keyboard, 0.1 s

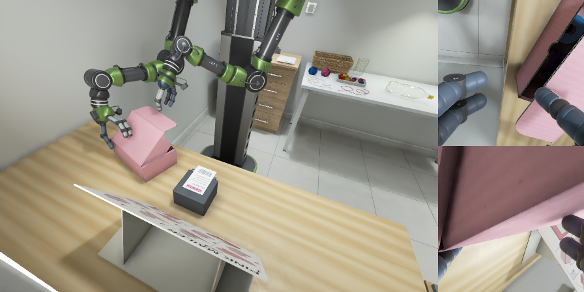R -364 517 624, 54 68 -50, 75 -65 -8, 92, tips 0 -55 146, 12 55 147, -12 54 147. L -203 426 763, -21 98 -1, -35 -8 -93, 45, tips 0 32 146, 12 -30 147, -12 -30 147. Base. Camera 619, 5 64 77, 100 -7 0

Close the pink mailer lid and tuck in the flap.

R> x2 L> a9 r5 s2 e7 l3
